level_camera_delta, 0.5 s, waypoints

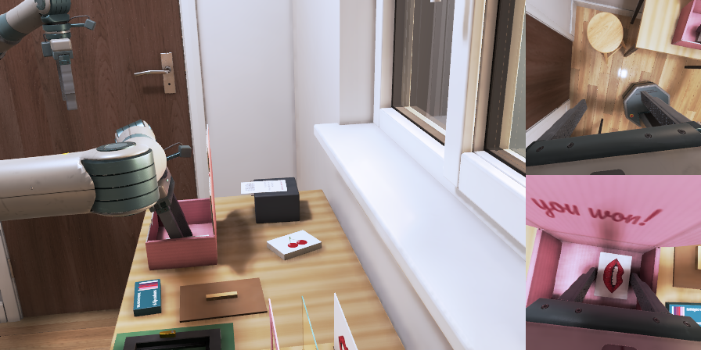R -201 569 1118, 31 95 2, 9 -1 -100, 83. L -538 309 1476, 0 100 0, 40 0 -92, 128. Base. Camera 1352, -2 35 94, 100 5 0

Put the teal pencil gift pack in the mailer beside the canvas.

R490410471507524505500 L500500500 B500500500
